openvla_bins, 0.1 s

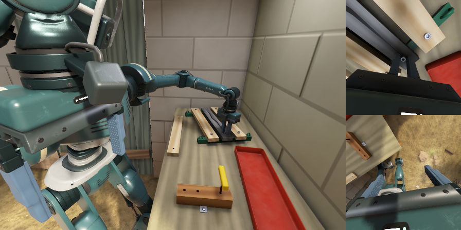R -116 76 222, 0 91 41, -42 37 -83, 110. L 283 88 877, -1 90 43, 59 35 -73, 19. Base. Camera 1322, 0 -91 -41

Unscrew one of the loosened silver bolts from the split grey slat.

128 128 128 128 128 128 255 128 128 128 127 168 147 43 128 128 128
